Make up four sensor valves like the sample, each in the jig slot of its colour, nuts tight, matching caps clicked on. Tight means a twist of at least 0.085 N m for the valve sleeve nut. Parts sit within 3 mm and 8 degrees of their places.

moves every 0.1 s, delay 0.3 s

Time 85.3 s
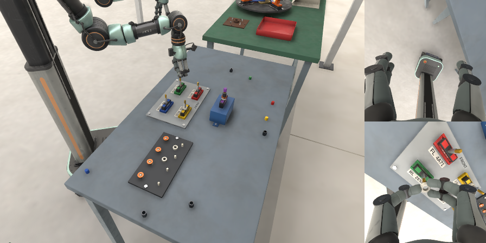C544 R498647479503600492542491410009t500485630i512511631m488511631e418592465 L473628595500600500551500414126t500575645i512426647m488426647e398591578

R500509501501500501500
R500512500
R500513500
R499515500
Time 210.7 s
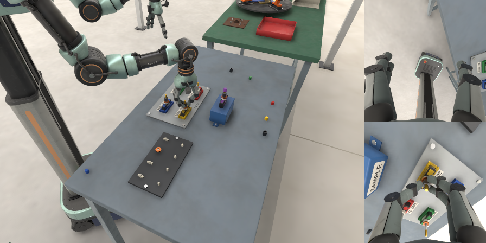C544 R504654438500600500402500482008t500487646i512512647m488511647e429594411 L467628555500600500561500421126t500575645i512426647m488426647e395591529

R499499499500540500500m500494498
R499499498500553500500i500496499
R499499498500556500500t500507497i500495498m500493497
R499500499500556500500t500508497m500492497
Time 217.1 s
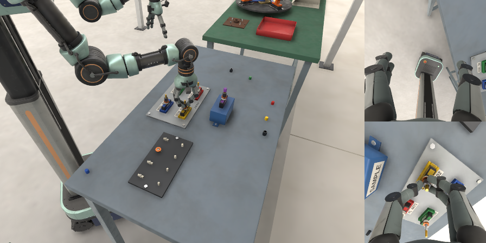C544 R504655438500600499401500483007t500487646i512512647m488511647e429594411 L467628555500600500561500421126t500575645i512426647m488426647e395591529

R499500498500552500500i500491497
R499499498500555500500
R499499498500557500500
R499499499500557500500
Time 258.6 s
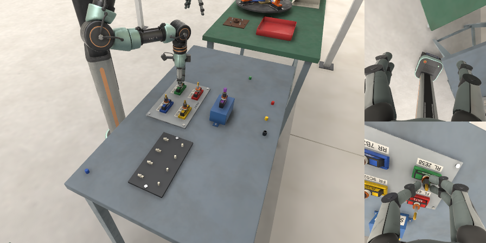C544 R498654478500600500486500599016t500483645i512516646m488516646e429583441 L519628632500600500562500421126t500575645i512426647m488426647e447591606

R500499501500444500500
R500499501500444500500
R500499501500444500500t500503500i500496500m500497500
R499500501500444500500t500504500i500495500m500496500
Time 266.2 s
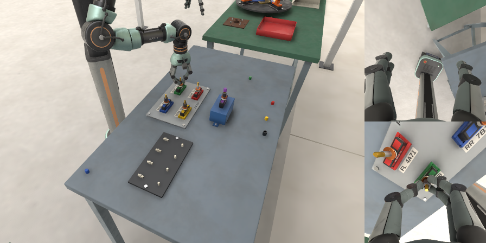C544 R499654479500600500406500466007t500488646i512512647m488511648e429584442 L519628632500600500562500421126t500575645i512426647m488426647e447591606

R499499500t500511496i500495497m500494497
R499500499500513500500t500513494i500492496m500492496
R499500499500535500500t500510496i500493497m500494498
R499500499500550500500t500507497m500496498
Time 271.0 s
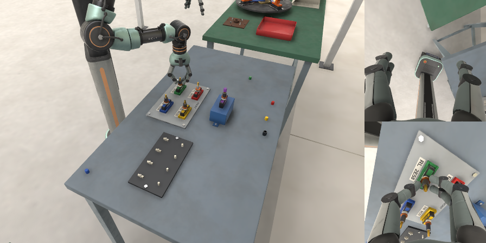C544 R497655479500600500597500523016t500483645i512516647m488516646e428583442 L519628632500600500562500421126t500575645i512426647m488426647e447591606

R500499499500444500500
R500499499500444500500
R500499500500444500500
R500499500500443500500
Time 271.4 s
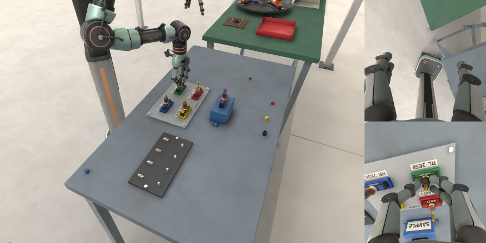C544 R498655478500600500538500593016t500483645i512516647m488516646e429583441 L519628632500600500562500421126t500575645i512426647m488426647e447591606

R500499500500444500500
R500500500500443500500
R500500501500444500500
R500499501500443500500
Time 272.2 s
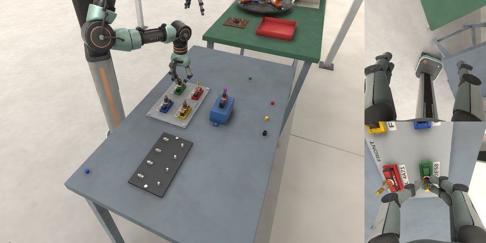C544 R499655479500600500403500526016t500483645i512516647m488516646e430583441 L519628632500600500562500421126t500575645i512426647m488426647e447591606

R499500500500479500500t500505500i500495500m500496500
R499500500500495500500t500500499i500499500m500496500
Rt500503498i500497498m500498499
Rt500508497i500495498m500496498
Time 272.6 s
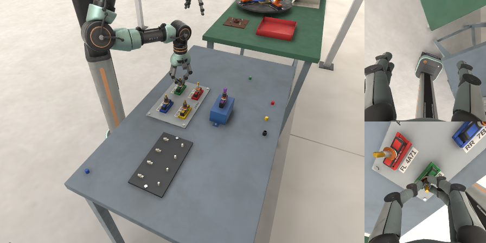C544 R499655479500600500406500466007t500488646i512511647m488513647e429583442 L519628632500600500562500421126t500575645i512426647m488426647e447591606

R499499500500513500500t500512495i500493497m500494497
R499499499500535500500t500510496m500493497
R499499499500551500500t500509496m500491496
R499500499500556500500i500495498m500490496
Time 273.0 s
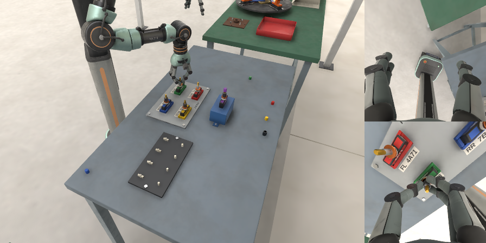C544 R499655479500600500404500473004t500490645i512509646m488512646e429583442 L519628632500600500562500421126t500575645i512426647m488426647e447591606

R499500499500556500500
R499499499500556500500
R498499499500557500500
R498499499500557500500
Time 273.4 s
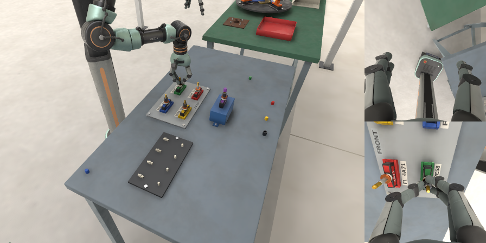C544 R499655479500600500409500541002t500490644i512508646m488512646e429583442 L519628632500600500562500421126t500575645i512426647m488426647e447591606

R498499499500556499500
R498499500500556499500
R498499500500556500500
R498500500500556500500
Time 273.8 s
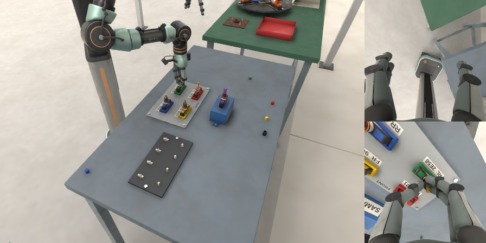C544 R498655478500600500471500596002t500490644i512508646m488511646e429583441 L519628632500600500562500421126t500575645i512426647m488426647e447591606

R498500501500557500500
R498499501500557500500
R499499501500556500500
R499500501500556500500
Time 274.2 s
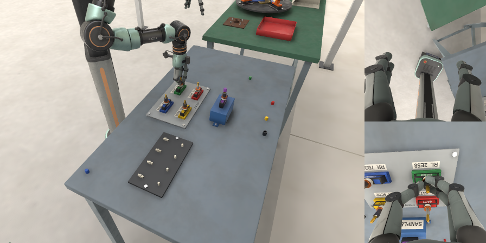C544 R497655479500600499561501579002t500490644i512508645m488511646e428583442 L519628632500600500562500421126t500575645i512426647m488426647e447591606

R499500501500557499500
R500499501500556499500
R500499500500556500500
R500499500500556500500
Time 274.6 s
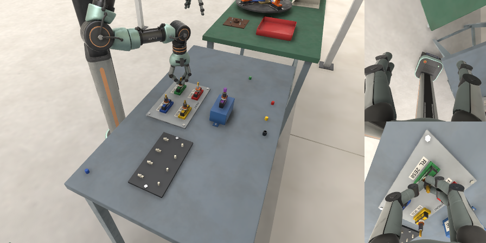C544 R497655479499600500599501517002t500490644i512508645m488511646e428583442 L519628632500600500562500421126t500575645i512426647m488426647e447591606

R500499500500556500500
R500500501500556499500
R500500500500557499500
R500499500500557500500
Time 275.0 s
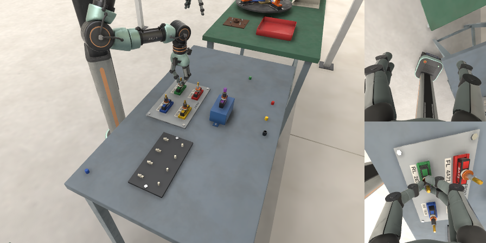C544 R498655479499600500571501430002t500490644i512508645m488511646e429584443 L520628632500600500562500421126t500575645i512426647m488426647e447591606

R500499499500556500500
R500500499500556500500
R500500499500557500500
R500500499500556499500
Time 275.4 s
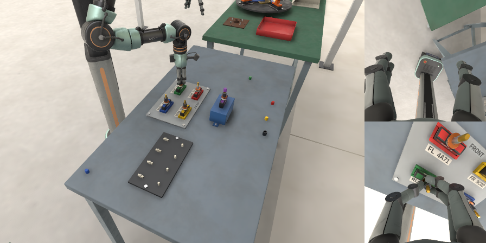C544 R498655480500600500495500400002t500490644i512508645m488511646e429584443 L519628632500600500562500421126t500575645i512426647m488426647e447591606

R499499499500544499500t500504498i500498499m500495498
R499499500500520500500t500499500i500499500m500499500
R499499500500491500500t500499500i500502500m500502500
R499499500500464500500t500498500i500503500m500503500
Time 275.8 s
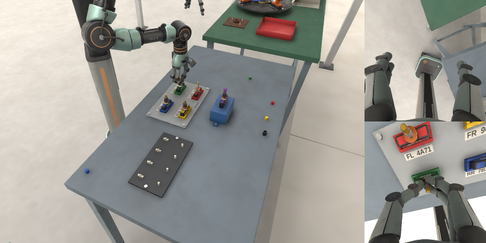C544 R498655479500600500426500433002t500490645i512508645m488511646e429584442 L519628632500600500562500421126t500575645i512426647m488426647e447591606

R498499500500448500500t500497500i500504500m500504500
R498499501500443500500
R498499501500442500500
R498499500500443500500m500499500
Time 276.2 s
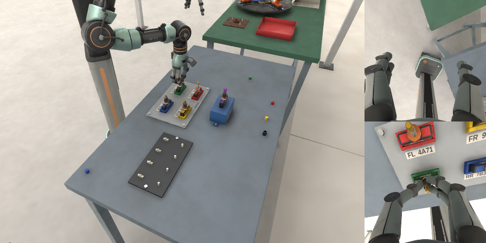C544 R498655479500600500460500408009t500487645i512511646m488514646e429584442 L519628632500600500562500421126t500575645i512426647m488426647e447591606

R498500499500442500500i500501500
R498500499500441500500t500499500i500502500m500499500
R498499499500442500500t500498500m500501500
R498499499500441500500i500502500
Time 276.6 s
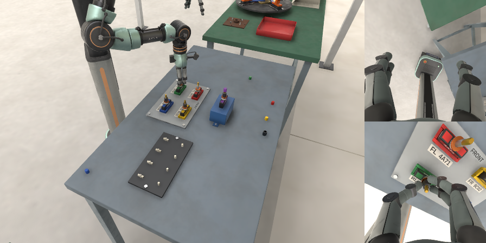C544 R498655480500600500544500410011t500485645i512513646m488515646e429584443 L519628632500600500562500421126t500575645i512426647m488426647e447591606

R499499499500442500500
R499499499500442500500i500501501
R499499499500443500500i500501501
R499500498500441500500
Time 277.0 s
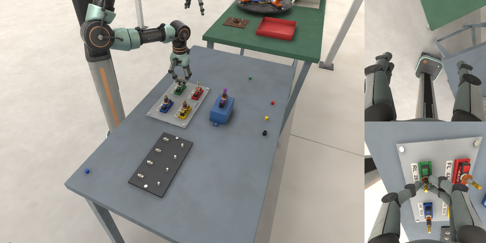C544 R497655479500600500597500477014t500484645i512515646m488516646e428583442 L519628632500600500562500421126t500575645i512426647m488426647e447591606

R500500499500442500500
R500499499500442500500t500499501
R500499499500443500500
R500499499500443500500
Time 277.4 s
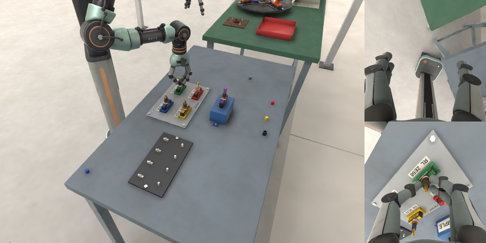C544 R497655479500600500586500550015t500484645i512516647m488516646e428583442 L519628632500600500562500421126t500575645i512426647m488426647e447591606

R500499500500442500500
R500499500500441500500
R500500500500442500500
R500500500500443500500
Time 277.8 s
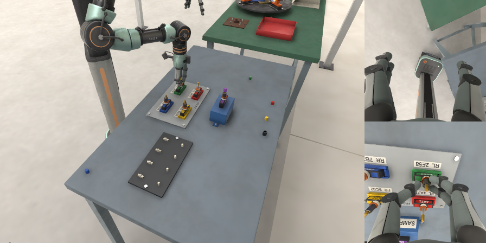C544 R498655478500600500507500600016t500483646i512516647m488516646e429583441 L519628632500600500562500421126t500575645i512426647m488426647e447591606

R500499501500442500500t500506500i500495500m500496501
R500499501500441500500
R500499501500455499500t500506500i500495500m500495500
R499499500500478499500t500506500i500499500m500494500
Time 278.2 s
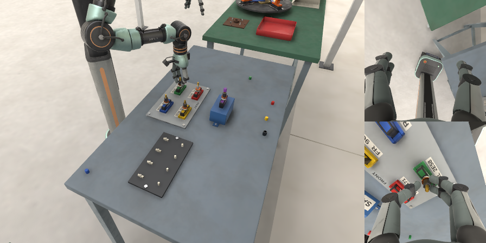C544 R498655479500600500428500570014t500484646i512515647m488515646e429583441 L519628632500600500562500421126t500575645i512426647m488426647e447591606

R499499500t500502499i500498499m500498499
Rt500505497i500495498m500496498
Rt500508496i500493497m500494497
hold
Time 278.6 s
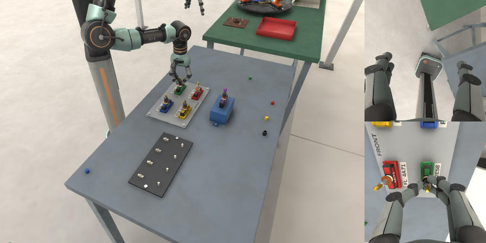C544 R499655479501600500406501535006t500489647i512512647m488512648e429583441 L519628632500600500562500421126t500575645i512426647m488426647e447591606

Rm500493498
R499499501i500496499
Rm500493497
hold
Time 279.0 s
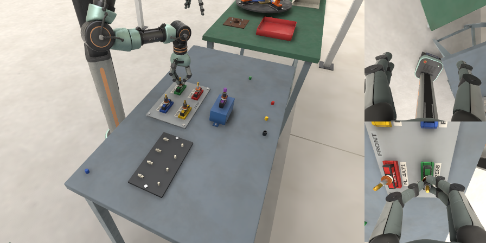C544 R499655479501600500406501535003t500490645i512510646m488511647e429583441 L519628632500600500562500421126t500575645i512426647m488426647e447591606

hold
R499500499500523500500t500510495i500494497m500491496
R499500499500545500500t500511495i500493497m500490496
R499500499500547500500t500512494i500493497
R499499500500539500500t500513494i500492497m500488495
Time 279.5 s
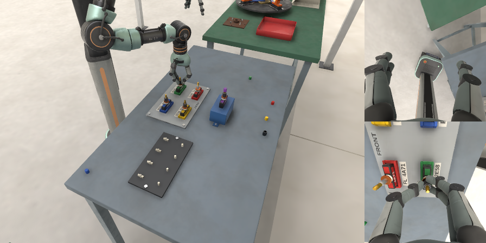C544 R499655479501600500408500539003t500490645i512509646m488511647e429583442 L519628632500600500562500421126t500575645i512426647m488426647e447591606

R499499500500535500500t500514493i500491497
R499500500500535500500
R498500500500534500500i500492497
R498500500500535500500t500514493i500492496m500487494
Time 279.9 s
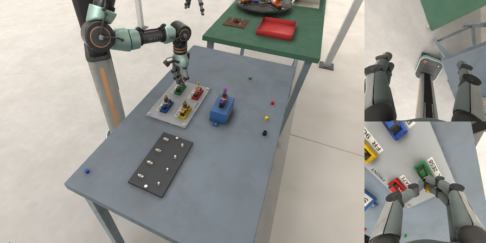C544 R498655479500600500445500584002t500491645i512509646m488511646e429583442 L519628632500600500562500421126t500575645i512426647m488426647e447591606

R499500500500534500500t500515492i500491496
R499500500500534500500
R499499500500534499500
R499499500500535499500
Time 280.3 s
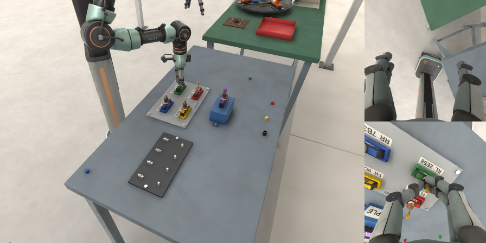C544 R498655479500600499502501600001t500491645i512508645m488510646e429583442 L519628632500600500562500421126t500575645i512426647m488426647e447591606

R499500500500535500500
R499500500500534500500
R499500500500534500500
R499500500500535500500
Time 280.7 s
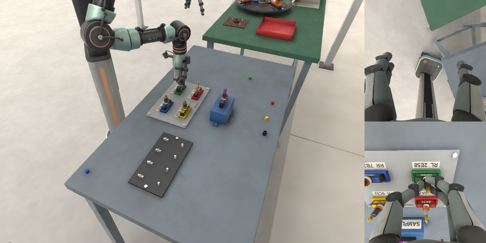C544 R498655479500600499545500589001t500491644i512508645m488510646e429583442 L519628632500600500562500421126t500575645i512426647m488426647e447591606

R499499500500534500500
R499499501500534499500
R499500501500534499500
R499499500500534500500
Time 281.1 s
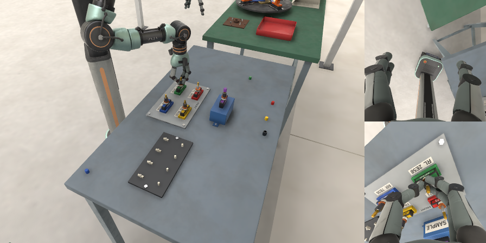C544 R498655479499600499587501549001t500491644i512508645m488511646e429583442 L519628632500600500562500421126t500575645i512426647m488426647e447591606

R499499500500526500500
R499500500500517500500t500514493i500492497m500485493
R499500500500513500500
R499499500500499500500
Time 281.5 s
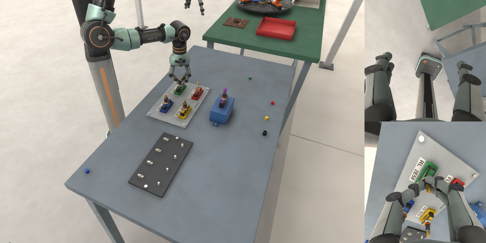C544 R498655479499600500600501502001t500491644i512508645m488512646e429584443 L519628632500600500562500421126t500575645i512426647m488426647e447591606

Ri500494497m500482492
hold
hold
hold
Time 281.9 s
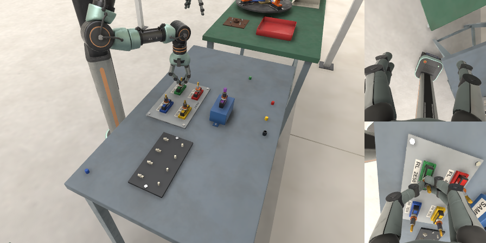C544 R497655479499600500600501495001t500491644i512507645m488512647e428584443 L519628632500600500562500421126t500575645i512426647m488426647e447591606

Rt500512495i500494498m500485494
Rt500505498i500498499m500494498
Rt500499500i500501500m500501500
Rt500498500i500502500m500502500
Rt500497500i500503500m500503500
Rt500497500i500504500m500503500
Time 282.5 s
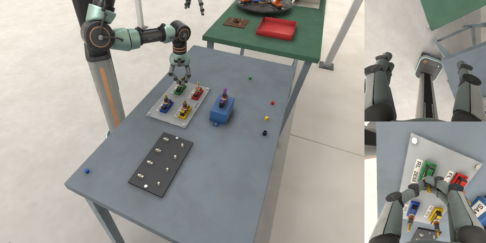C544 R497655479499600500600501495003t500490645i512507645m488513647e428584443 L519628632500600500562500421126t500575645i512426647m488426647e447591606

Rt500495500i500508500m500504499
Rt500495500i500508501
Rm500501500
Rt500498500m500499500
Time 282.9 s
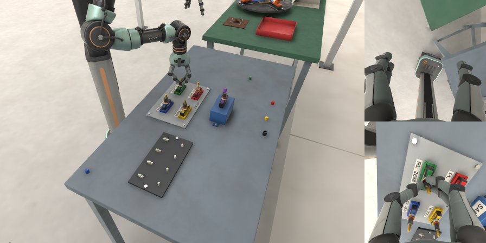C544 R498655479499600500600501495009t500487645i512510645m488516647e428584443 L519628632500600500562500421126t500575645i512426647m488426647e447591606

hold
hold
R499498500t500499500
R499495500
R499490500
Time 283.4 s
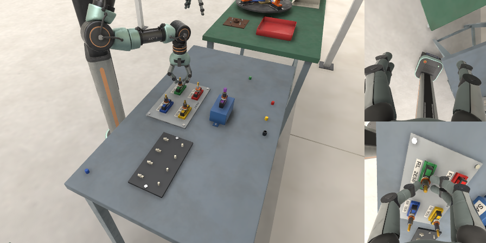C544 R498655479499600500600501495018t500482645i512517646m488518646e428584443 L519628632500600500562500421126t500575645i512426647m488426647e447591606

R499482500
R499475499500499500500
R499476499500498499500
R498483500500498499500
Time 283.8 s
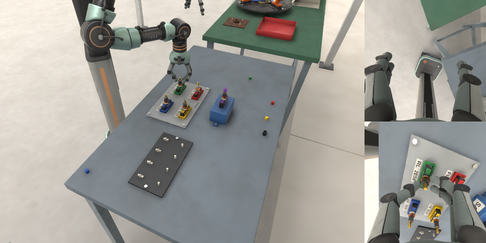C544 R498651479500600500600500495019t500481645i512517646m488518646e429583441 L519628632500600500562500421126t500575645i512426647m488426647e447591606

R498491500
hold
hold
hold
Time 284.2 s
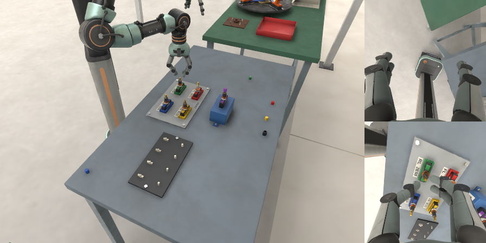C544 R497643479501600500600499497019t500481645i512517646m488518646e430581436 L519628632500600500562500421126t500575645i512426647m488426647e447591606

B507503494
R499499500 B520510481
B533516469
B540519462
B538518465
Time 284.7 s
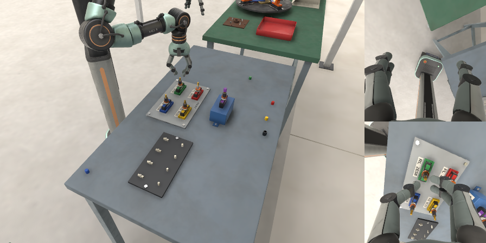C544 R497643479501600500600499497019t500481645i512517646m488518646e431580437 L520627632500600500561500421126t500575645i512426647m488426647e449591607

B530514472
B515507486
hold
hold
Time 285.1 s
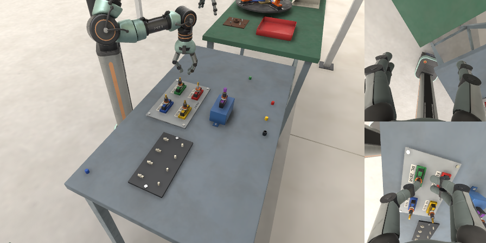C544 R505643485500600499599500486019t500481645i512517646m488518646e434580448 L544628634500600500553500415126t500575645i512426647m488426647e469591615

hold
hold
hold
hold
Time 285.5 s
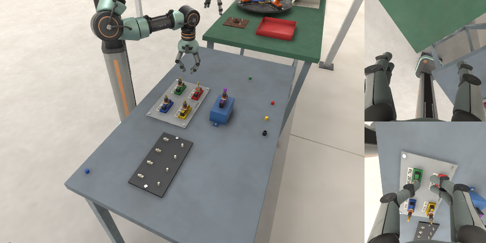C544 R505643484501600500599499484019t500481645i512517646m488518646e434580450 L547627633501600500551500414126t500575645i512426647m488426647e473591617

hold
hold
hold
R505500501500502500500
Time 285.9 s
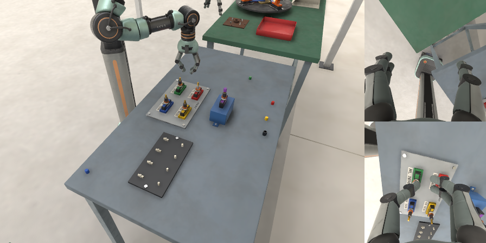C544 R507643485500600499599500484019t500481645i512517646m488518646e435580451 L549628634500600500551500414126t500575645i512426647m488426647e474591617

R516502505500503500500
R531506508500506500500
R543508511500509500500
R552509513500510500500
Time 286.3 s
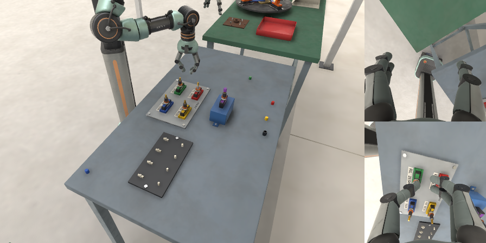C544 R507643485500600500599499483019t500481645i512517646m488518646e435581451 L548627633500600500551500414126t500575645i512426647m488426647e474591617

R555510513500509500500
R557510514500508500500
R557510514500507499500
R558510514500506499500 L499499500
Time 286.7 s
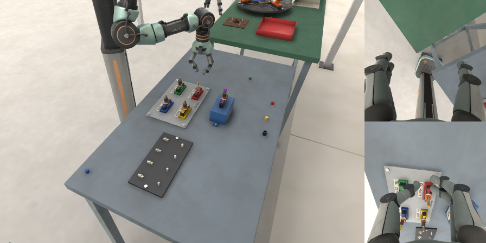C544 R528647490500600500595500470019t500481645i512517646m488518646e456594468 L549628634500600500551500414126t500575645i512426647m488426647e474591617

R559510515500505499500
R559509515500505499500
R557509513500504499500
R552509512500503499500
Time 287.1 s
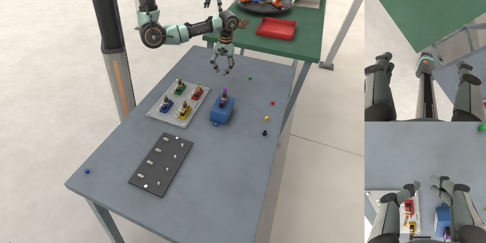C544 R554653496499600500592500460019t500481645i512517646m488518646e480597481 L549628633500600500551500414126t500575645i512426647m488426647e474591617

R547508511500503499500
R533505509
R519503505500501499500
R507501501
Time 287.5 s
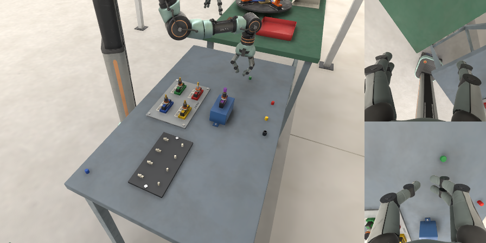C544 R579657502499600500589501455019t500481645i512517646m488518646e503590490 L549628634500600500551500414126t500575645i512426647m488426647e474591617

hold
hold
hold
hold
